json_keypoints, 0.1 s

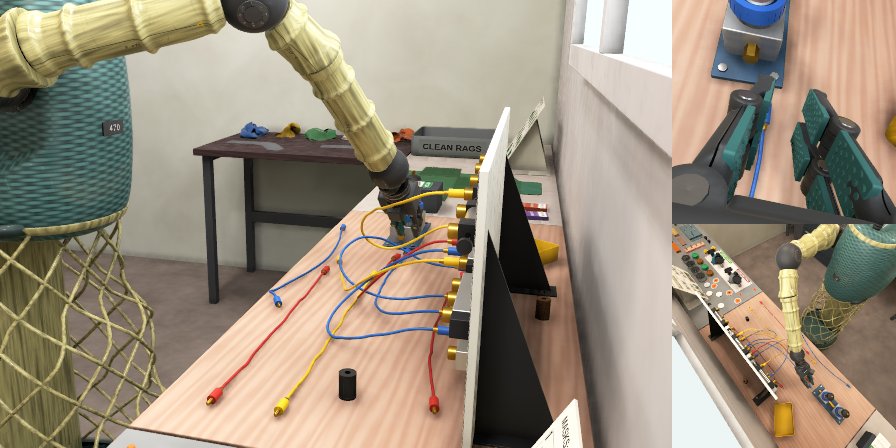R 703 411 89, 3 71 -71, 100 -5 0, 26. Camera 1089 -1113 527, -34 90 -27, 94 35 0
{"arm": {"points": [699.4, 326.3, 173.8, 680.5, 412.2, 89.0, 726.5, 410.1, 89.1]}}

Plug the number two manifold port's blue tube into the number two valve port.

{"arm": {"points": [699.0, 335.8, 162.9, 676.7, 421.8, 78.9, 722.8, 421.2, 78.8]}}
